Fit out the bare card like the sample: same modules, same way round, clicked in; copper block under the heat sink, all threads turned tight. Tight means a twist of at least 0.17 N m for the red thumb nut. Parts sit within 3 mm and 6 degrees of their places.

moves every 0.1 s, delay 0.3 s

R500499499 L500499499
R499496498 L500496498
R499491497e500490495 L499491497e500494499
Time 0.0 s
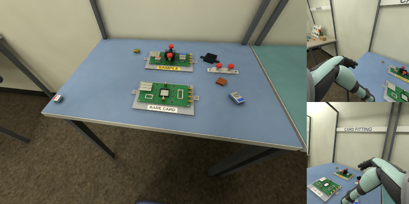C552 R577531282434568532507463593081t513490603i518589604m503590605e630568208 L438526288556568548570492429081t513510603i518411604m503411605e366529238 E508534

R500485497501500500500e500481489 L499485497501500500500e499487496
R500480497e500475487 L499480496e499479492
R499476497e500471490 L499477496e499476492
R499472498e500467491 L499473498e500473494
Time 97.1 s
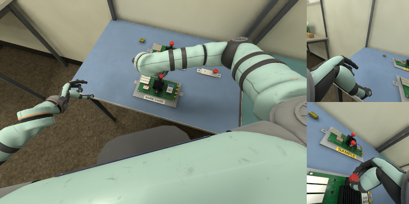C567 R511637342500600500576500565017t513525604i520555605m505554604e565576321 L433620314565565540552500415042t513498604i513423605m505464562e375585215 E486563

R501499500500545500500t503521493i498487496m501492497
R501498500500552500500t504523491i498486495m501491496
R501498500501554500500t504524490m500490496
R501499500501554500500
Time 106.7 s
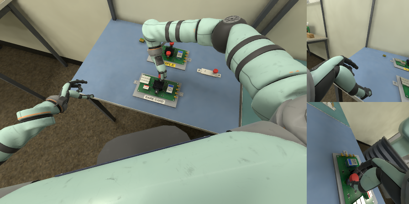C567 R511637343501600500523500403017t513525604i520555605m505554605e554564326 L433620314565565540552500415042t513498604i513423605m505464562e375584215 E486563

R502499499500552500500e543498491
R501499499500552500500t503520493m500492497
R501500498500552501500t503521492i498487496
R501500498501552501500e534485489
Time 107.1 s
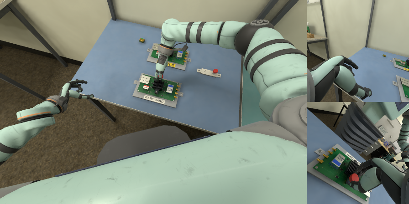C567 R511637343501600500437501422017t512525604i520555605m505554605e576564323 L432620314565565540552500415042t513498604i513423605m505464562e375584215 E486563

R501500499501552500500
R501500499500544500500e506468503
R501499498500534501500e500475504
R500500497500528500500e509502495
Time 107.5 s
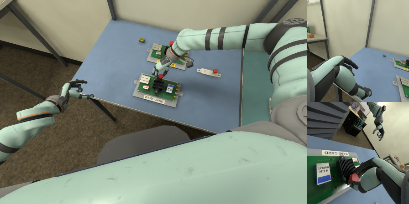C567 R511637343501600500402501481017t512525604i520555605m505554605e588560319 L432620314565565540552500415042t513498604i513423605m505464562e374584215 E486563

R499500496499529500500t504520493e518532484
R500500497500539500500e517548478
R501500498501549500500t506520493i498490496m500493497
R500499498501553500500
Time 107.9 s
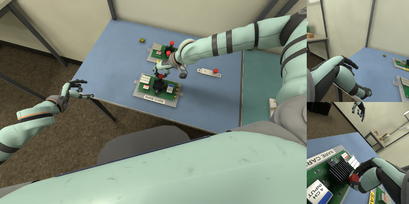C567 R511637342501600499406501533017t511525604i520554605m505554605e592552318 L433620314565565540552500415042t513498604i513423605m505464562e375584215 E486563

R499499499501554500500t506518494i498489496
R499499499501554500500t506522492i498486495m500490496e471539497
R499499499501554499500t506527488i498484494m500488495
R499499499500553499500t506529487i498483494m500487494
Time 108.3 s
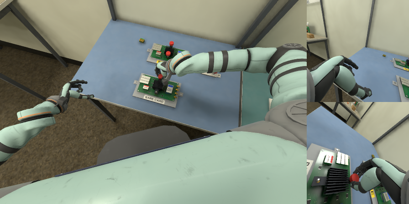C567 R511637342500600499451501587017t511525604i520555605m505555605e595572311 L432620314565565540552500415042t513498604i513423605m505464562e375585215 E486563

R499499499500547499500e458535492
R499499499501527499500t506528487
R499499499501509499500t506527488i497485494m499488495
Rt507525490i497486495m499489496
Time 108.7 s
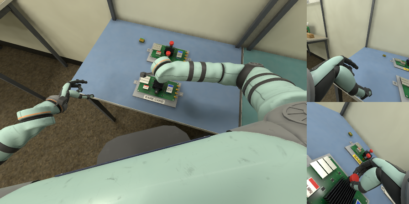C567 R511637342498600499529501596016t512525604i520554605m505554605e581589309 L432620314565565540552500415042t513498604i513423605m505464562e375584215 E486563

Rt507523491m499490496
Rt505516495i499490497m500493497
R500499499499498499500t501505499i500497499m500498499
R500499499499494499500t499500500i501500500m501501500
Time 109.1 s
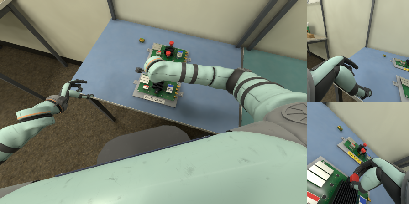C567 R511637342499600501544500590016t512525604i520554605m505554605e574594307 L432619314565565540552500415042t513498604i513423605m505464562e375584216 E486563

R500499499500486499500t499499500i500501500m500502500
R500499499500477499500t500499500i500502500m500502500
R501499499499464500500t500498500i500502500m500502500
R502499499499453500500t500494500i500505500m500505500e537464507
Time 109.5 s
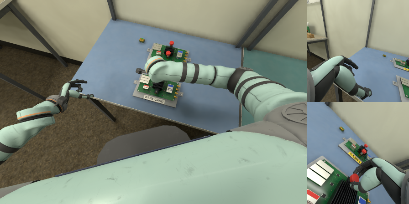C567 R511637342499600500538500592019t511524604i520556605m505556605e575593307 L432619314565565540552500415042t513498604i513423605m505464562e375584215 E486563

R502498499499449500500t501494500i500504500m501505500
R502498499499448500500t501496500m501502500
R501499499499448501500e521462505
R501499500499450501500t501500500m500499500
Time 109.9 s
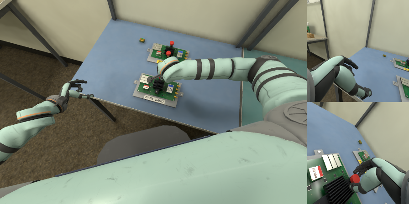C567 R511637342500600500481500598027t511520604i520559605m505560605e587582310 L433619314565565540552500415042t513498604i513423605m505464562e375584215 E486563

R501498501499456501500
R501498500499462501500e489459518
R501498500499466501500
R501497502500470500500
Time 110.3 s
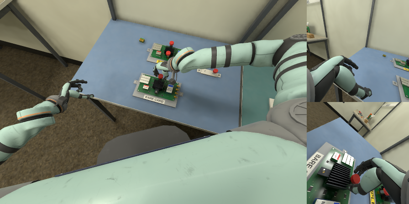C567 R511637342501600499414501551031t512518604i520561605m506561605e596562314 L432620314565565540552500415042t513498604i513423605m505464562e375584215 E486563

R500497503501472500500e494506502
R500498500500471500500
R501499498499465500500
R500499499499456500500
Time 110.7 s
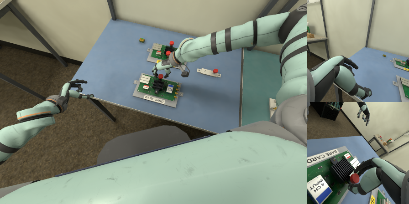C567 R511637343501600500400501506031t513518604i520561605m505561605e591554319 L433620314565565540552500415042t513498604i513423605m505464562e375584215 E486563

R499498500500451501500
R499498499500449501500
R499498499500448500500
R499499499501449499500e453501512
